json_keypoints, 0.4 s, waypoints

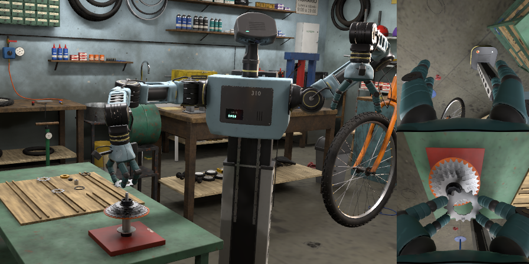R 553 -304 177, -11 8 -99, -66 -75 1, 45, tips 19 -31 115, 19 31 115, -19 31 115, -19 -31 115. L 353 369 444, 0 0 -100, 0 -100 0, 112, tips 19 66 131, 19 -66 131, -19 -66 131, -19 66 131. Base. Camera 1851 228 595, -96 -23 -17, -24 97 4
{"right": {"points": [566.1, -313.5, 296.2, 574.6, -279.3, 177.0, 531.3, -328.1, 177.8], "thumb": [18.6, -30.7, 115.0], "index": [18.6, 30.8, 115.3], "middle": [-18.6, 30.8, 115.4], "ring": [-18.6, -30.8, 115.0]}, "left": {"points": [353.4, 369.3, 563.7, 353.2, 303.4, 443.7, 353.3, 435.1, 443.7], "thumb": [18.6, 66.1, 131.1], "index": [18.6, -66.1, 131.0], "middle": [-18.6, -66.1, 131.0], "ring": [-18.6, 66.1, 131.1]}, "base": [0.0, 0.0, 0.000]}

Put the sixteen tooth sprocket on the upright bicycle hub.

{"right": {"points": [584.5, -299.6, 260.1, 587.4, -270.5, 141.0, 554.1, -308.0, 141.6], "thumb": [18.6, -27.4, 114.2], "index": [18.6, 25.0, 113.7], "middle": [-18.6, 24.0, 113.7], "ring": [-18.6, -23.6, 113.4]}, "left": {"points": [352.8, 368.7, 564.1, 352.7, 302.7, 444.2, 352.7, 434.4, 444.0]}, "base": [-0.8, 0.0, 0.000]}
